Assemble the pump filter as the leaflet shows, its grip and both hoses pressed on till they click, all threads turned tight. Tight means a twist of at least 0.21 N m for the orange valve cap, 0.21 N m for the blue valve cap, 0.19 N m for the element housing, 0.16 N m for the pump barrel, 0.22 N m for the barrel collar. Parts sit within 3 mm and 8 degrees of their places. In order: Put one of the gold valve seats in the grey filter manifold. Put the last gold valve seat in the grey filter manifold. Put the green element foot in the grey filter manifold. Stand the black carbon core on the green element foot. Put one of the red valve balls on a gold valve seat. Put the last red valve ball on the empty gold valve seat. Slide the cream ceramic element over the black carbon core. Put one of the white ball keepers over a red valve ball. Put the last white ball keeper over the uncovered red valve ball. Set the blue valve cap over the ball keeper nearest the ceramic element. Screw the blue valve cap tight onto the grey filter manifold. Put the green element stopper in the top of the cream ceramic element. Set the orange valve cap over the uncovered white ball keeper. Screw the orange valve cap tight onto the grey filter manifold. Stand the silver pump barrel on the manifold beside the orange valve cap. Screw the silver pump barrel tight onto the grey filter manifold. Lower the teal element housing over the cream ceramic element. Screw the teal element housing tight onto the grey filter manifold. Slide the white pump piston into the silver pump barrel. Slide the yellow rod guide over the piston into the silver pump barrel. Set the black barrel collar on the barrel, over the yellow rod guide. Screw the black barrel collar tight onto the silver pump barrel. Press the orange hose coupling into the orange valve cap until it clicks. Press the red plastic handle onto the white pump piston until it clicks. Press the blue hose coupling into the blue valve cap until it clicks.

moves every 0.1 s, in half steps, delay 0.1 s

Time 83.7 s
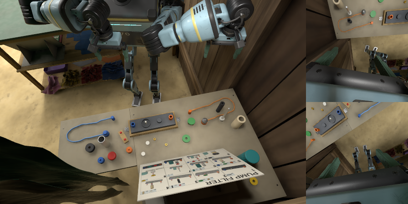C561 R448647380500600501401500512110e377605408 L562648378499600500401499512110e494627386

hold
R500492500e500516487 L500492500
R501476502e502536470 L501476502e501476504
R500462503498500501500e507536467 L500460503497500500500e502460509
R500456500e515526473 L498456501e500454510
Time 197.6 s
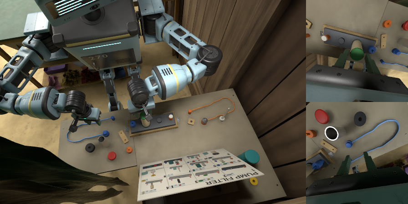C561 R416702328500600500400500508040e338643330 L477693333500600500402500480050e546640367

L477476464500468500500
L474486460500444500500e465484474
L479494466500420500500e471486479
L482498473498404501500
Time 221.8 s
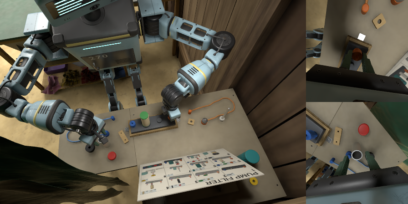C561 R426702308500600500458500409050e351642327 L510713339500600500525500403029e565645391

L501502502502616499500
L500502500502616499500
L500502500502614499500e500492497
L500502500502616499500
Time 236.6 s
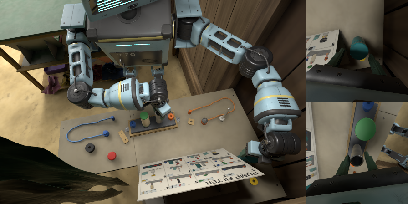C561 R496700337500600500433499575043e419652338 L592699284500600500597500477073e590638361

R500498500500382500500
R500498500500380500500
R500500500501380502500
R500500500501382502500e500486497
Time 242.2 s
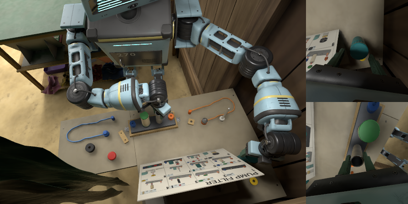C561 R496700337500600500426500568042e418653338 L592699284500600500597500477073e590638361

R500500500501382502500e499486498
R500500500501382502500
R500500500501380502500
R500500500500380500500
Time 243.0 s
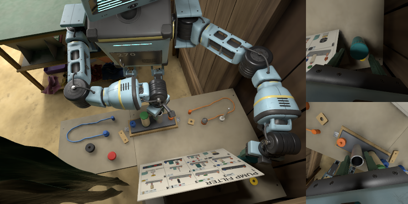C561 R496700337500600500448500414043e418648337 L592699284500600500597500477073e589638361

R500500500500382500500e499490498
R500500500500380500500
R500500500500380500500
R500500500498382501500
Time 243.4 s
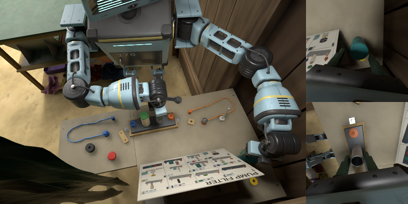C561 R496700337500600500534500406043e418646337 L592699284500600500597500477073e590638361

R500500500500382503500e503488500
R500500500501382502500
R500498500500382500500
R500500500500380500500
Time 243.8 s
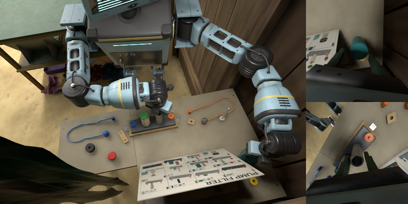C561 R496700337500600500594500466043e418645337 L592699284500600500597500477073e589638361

R500500500500380500500e502490499
R500500500501382502500
R500500500501382502500
R502500499500382500500
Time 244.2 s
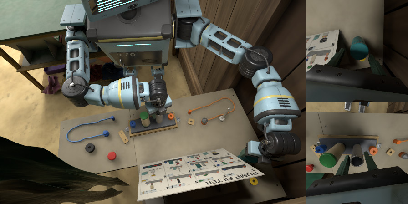C561 R496700337500600500586500552043e418644337 L592699284500600500597500477073e590638361

R500500500500390500482
R500500500500430500500e500492500
R500500500500484500500
R500500500500546500500
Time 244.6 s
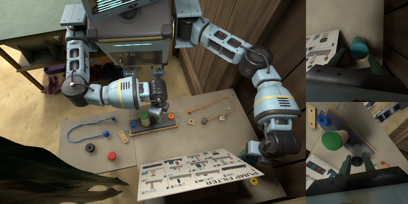C561 R496700337500600500538500592034e418643337 L592699284500600500597500477073e590638361

R500500500500594500500
R500500500499616498500
R500500500499618498500e500500500
R500500500499618498500
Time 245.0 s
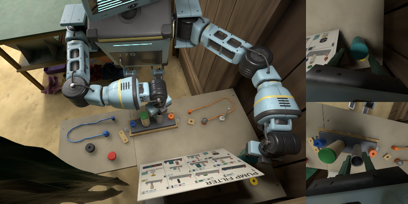C561 R496700337500600500588500547034e418644337 L592699284500600500597500477073e589638361

R500500500499620498500
R500500500499620498500e500504500
R500500500499618498500
R500500500499618498500
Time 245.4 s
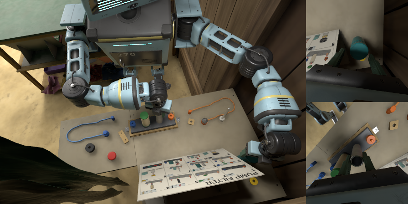C561 R496700337500600500592500461034e418645337 L592699284500600500597500477073e589638361

R500500500499618498500e500504500
R500500500499620498500
R500500500499620498500
R499500498499618498500e500504500
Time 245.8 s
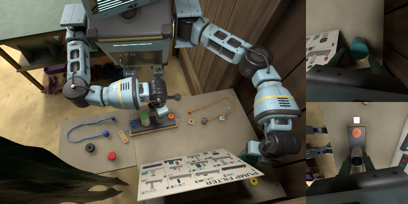C561 R496700337500600500528500404034e418646337 L592699284500600500597500477073e589638361

R500502497500618500500
R499502498500620500500
R500500500497620500500e500506500
R500500500497618500500
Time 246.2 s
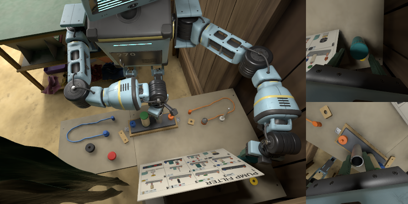C561 R496700337500600501443501418034e418648337 L592699284500600500597500477073e589638361

R500500500497618500500
R500500500498620501500e501506502
R500502500498620501500
R500502500498618501500
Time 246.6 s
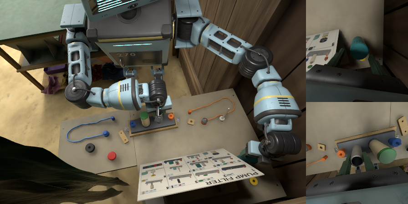C561 R496700337500600501400500492034e418650337 L592699284500600500597500477073e590638361

R500500500498618501500e501508502
R500500500498616501500
R500500500498606501500
R500500500498566501500
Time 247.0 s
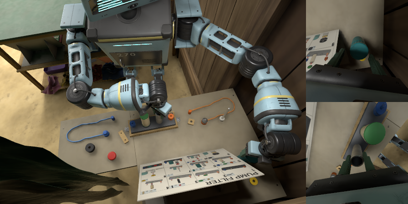C561 R496701337500600501429500570034e418652338 L592699284500600500597500477073e590638361

R500500500498524501500
hold
hold
R500500500498500501510
R500500500498490501509
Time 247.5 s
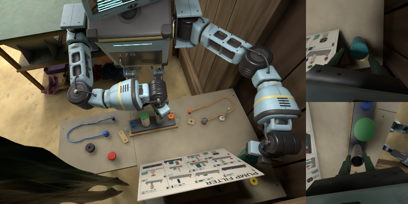C561 R496701337500600500444500583034e418654338 L592699284500600500597500477073e590638361

R500500500500448500500e499488498
R500500500500406500500
R499500498500386500500
R500502500501382502500
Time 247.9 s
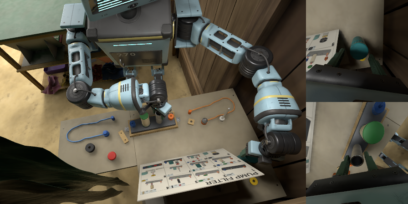C561 R496700337500600500418500558043e418652338 L592699284500600500597500477073e589638361

R500500500501380502500e500484497
R500500500500380500500
R500498500500382500500
R500500500500382500500
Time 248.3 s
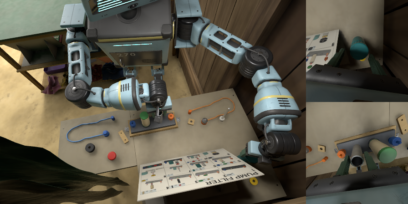C561 R496701337500600500404500473043e418649337 L592699284500600500597500477073e589638361

R500500500500380500500e502486499
R500500500500380503500
R500498500500382503500
R500500500501382502500
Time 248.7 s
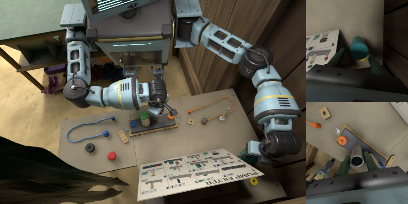C561 R496701337500600500461500408043e418647337 L592699284500600500597500477073e589638361

R500500500500380500500e499492498
R500500500500380500500
R500500500501380502500
R500500500501380502500e500492500
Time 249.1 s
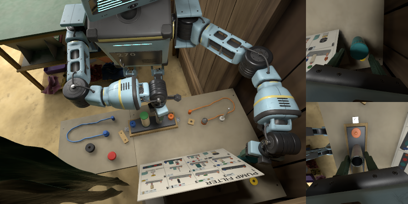C561 R496701337500600500546500411043e418646337 L592699284500600500597500477073e589638361

R500500500500382500500
R500500500500382500500
R500500500500380500500
R500500500500380500500e502490499
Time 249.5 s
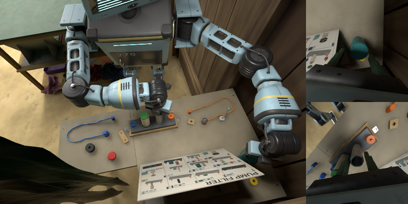C561 R496701337500600500598500480043e418645337 L592699284500600500597500477073e589638361

R500500500500382500500
R500500500501382502500
R500500500501380502500
R500500500500388500482e500492500
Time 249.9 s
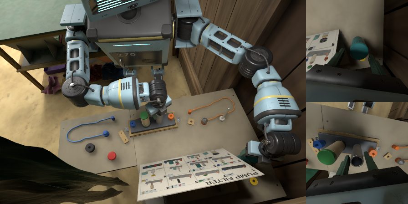C561 R496701337500600500577500564043e418644337 L592699284500600500597500477073e590638361

R500500500500430500500
R500498500500484500500
R500500500500544500500
R500500500499590498500
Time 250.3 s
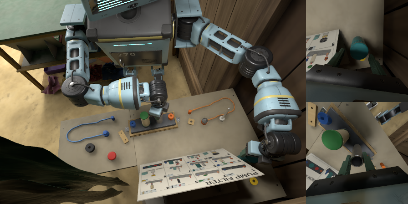C561 R496701337500600501536500593034e418643337 L592699284500600500597500477073e589638361

R500500500499610498500
R500500500500614500500e500500500
R500500500500614500500
R500500500500612500500
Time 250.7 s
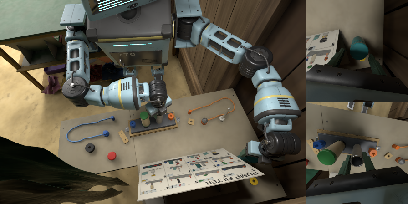C561 R496701337500600500590500544034e418644337 L592699284500600500597500477073e589638361

R500500500499612498500
R500500500499614498500e500500500
R500500500500614500500
R500500500499614498500
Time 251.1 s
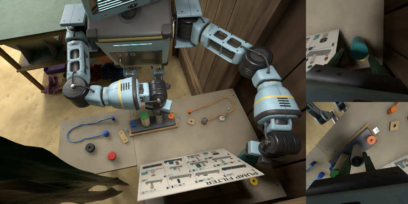C561 R496701337500600500593500463034e418645337 L592699284500600500597500477073e589638361

R500500500499612498500
R500500500500612500500e500502500
R500500500499612498500
R500500500497614500500
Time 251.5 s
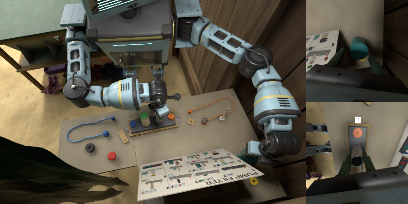C561 R496701337500600501534501406034e418646337 L592699284500600500597500477073e589638361

R499500498499614498500
R499500498499612498500e500504500
R500500500500612500500
R500500500498612501500
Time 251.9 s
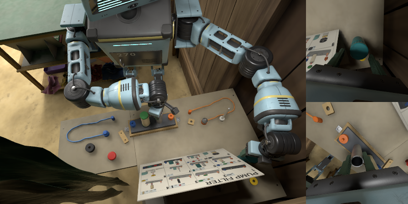C561 R496701337500600500452500412034e418648337 L592699284500600500597500477073e589638361

R500500500497614500500e501506502
R500500500497610500500
R500500500498596501500
R500500500500580500500
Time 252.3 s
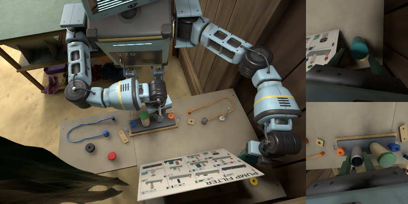C561 R496701337500600500403500476034e418650338 L592699284500600500597500477073e589638361

R500500500500572500500e500504500
R500500500498572501500
R500500500498572501500
R500500500500568500500
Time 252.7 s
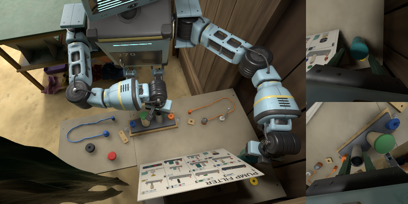C561 R496701337500600500405500531034e418651338 L592699284500600500597500477073e589638361

R500500500500544500500
hold
hold
hold
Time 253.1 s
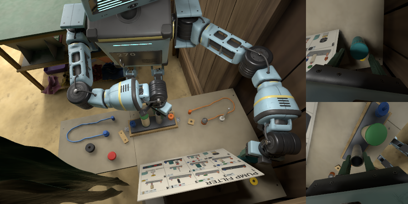C561 R496701337500600500420500560034e418653338 L592699284500600500597500477073e589638361

R500500500500518500500e499494498
R500500500500532500500
R500500500500526500500
hold
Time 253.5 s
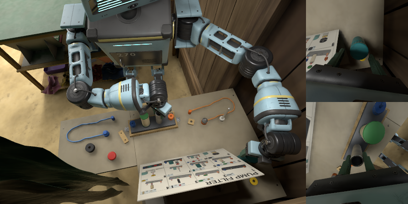C561 R496701337500600500426500568034e418652338 L592699284500600500597500477073e590638361

hold
R499500498500502500510 L506504505
L512510509
L511522507
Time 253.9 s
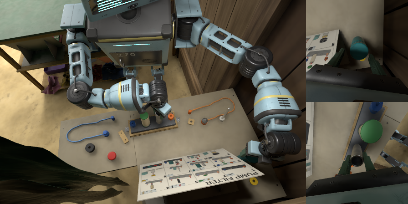C561 R496701337500600500429500570036e418653338 L593699284500600500597500477073e590638361

L504532502
L500532500
L499522498500500500475
L500512500
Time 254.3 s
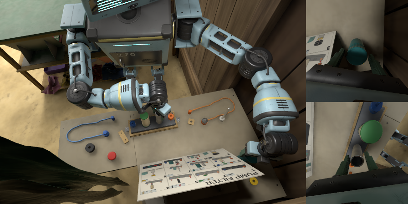C561 R495701337500600500430500571044e418653338 L594705285500600500597500477073e590641361

R501498502
R501484502 L500500500500498500500
R500466500
R494442499
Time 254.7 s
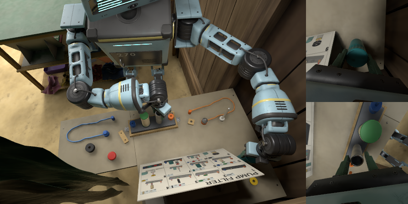C561 R496700337500600500430500571044e419652338 L594706285500600500597500477057e590641361

R486426501e488456494
R452430499e454440490
R416450499e417452491 L500498500
R394480496e394484496 L500484500
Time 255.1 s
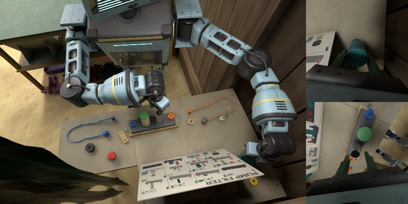C561 R491686337500600500430500571044e414643336 L594706285500600500597500478057e590641361

R386502497e390506504 L500464500
R388520498e389518513 L500438500
R389530500500500500500e390522522 L498414501
R396544499e394528529 L490398503
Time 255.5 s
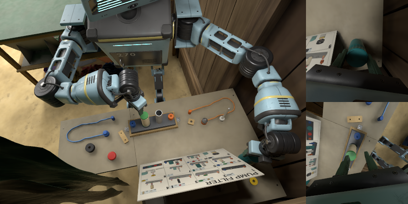C561 R468685336500600500430500571044e391642337 L594699285500600500597500478057e591638362

R405560498e407534534 L481392507
R426576499 L463394514
R449584499 L445408520
R473574501 L422436527
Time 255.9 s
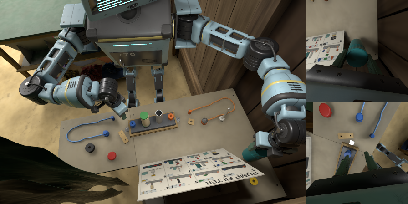C561 R448697336501600500430501571044e371649344 L590676287500600500597500477057e591629363

R490556500 L406466535
R499530498 L398498538e510492510
L401526536e505500506
R500500500 L422560527
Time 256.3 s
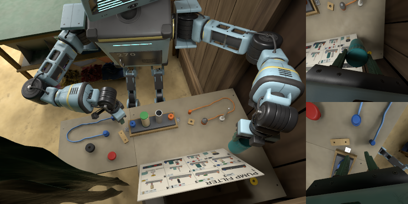C561 R444709336500600500430500571044e367656347 L571668294501600500597499477057e593625366

L448582518500500503500
L475578510
L491558505
L498532501
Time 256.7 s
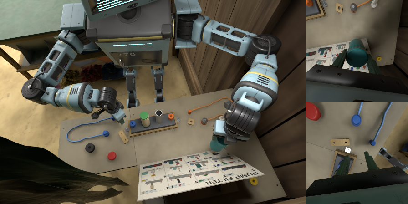C561 R444710336500600500430500571044e367656347 L559682298500600500597500477057e594630366

hold
hold
hold
B499498500
B497494500
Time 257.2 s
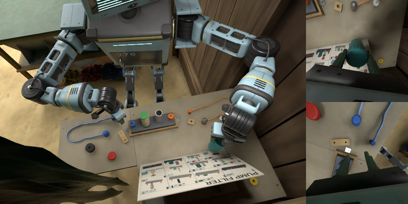C561 R444709336500600500430500571044e367656347 L558686298500600500597500478057e594632366

B494489500
L497498502 B491483500
B488477500
B486472500
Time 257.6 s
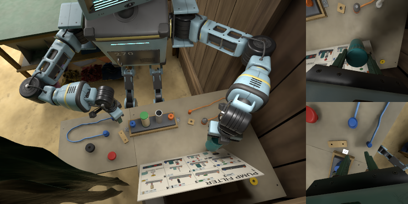C561 R440709338500600500430500571044e363656349 L554686300499600500597501478057e590632368

B484469500
B483466500
B482465500
B482465500
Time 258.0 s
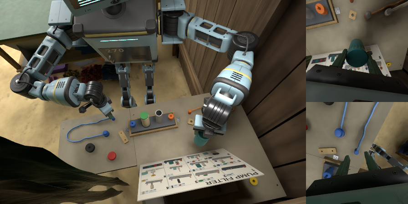C561 R427709345500600500430500571044e350656356 L541686307500600500597500478057e576632375

B482466500
B483467500
B485470500
B487474500
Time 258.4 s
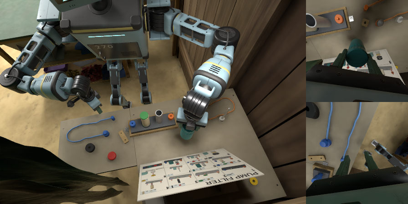C561 R411709352500600500430501571044e335656363 L526686315500600500597500478057e561632383

B489479500
B492484500
B495490500
hold
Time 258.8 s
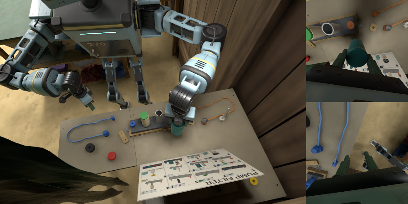C561 R402709357500600500430501571044e325656368 L516686320500600500597500478057e552632387

hold
hold
L500476500
L494448502
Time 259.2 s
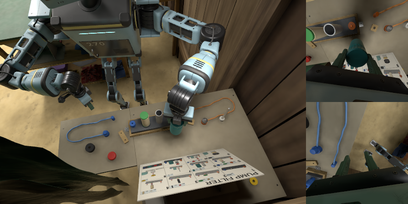C561 R401709357500600500430500571044e324656369 L515686320500600500597500478057e551632388

L478424507
L460414513500494500500
Re500500500 L437426521500464500500e481450492
L422450527500432500500e477448490
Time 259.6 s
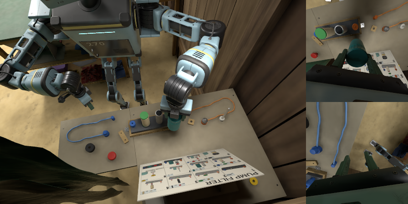C561 R401709357500600500430500571044e324656369 L511672321500600499598500479057e549626387

L413474532500418500500e474452490
L406490532498418501500
L410504531500426500500
L420504527498440501500
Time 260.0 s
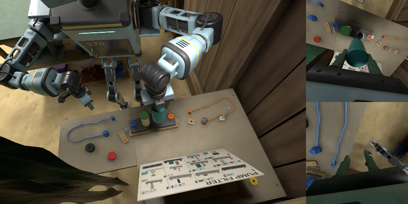C561 R401710358500600500430500571044e324656369 L492665328500600500594500533057e544617384

L442516520500460503500
L464524513
L484522505
L494510502
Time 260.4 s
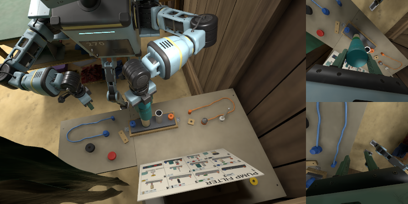C561 R401709358500600500430500571044e324656369 L479668332500600500580500560057e539616381

hold
hold
hold
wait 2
L496502505
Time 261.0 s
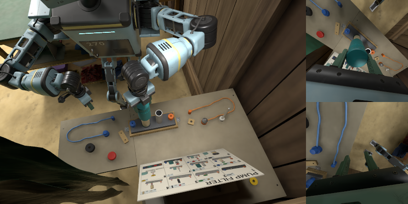C561 R401709357500600500430500571044e324656369 L478669332499600500580501560057e539616380

L493504508
L494508505
L497514502
L498520501
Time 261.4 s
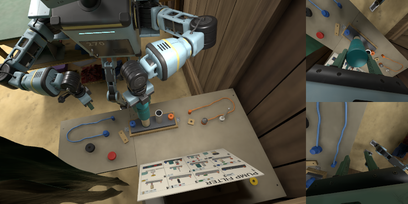C561 R401709358500600500430500571044e324656369 L477671333500600500580501560057e539616380

L500528500
L500538500e500510497
L501546502e499512496
L500548500
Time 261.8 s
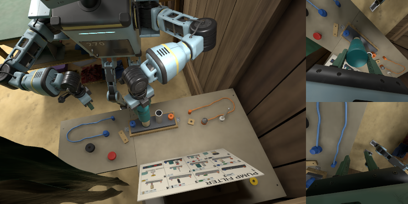C561 R401710358500600500430500571044e324656369 L477678334500600500580500560057e539619379

L500550500
L501552502
L500548500
L500538500
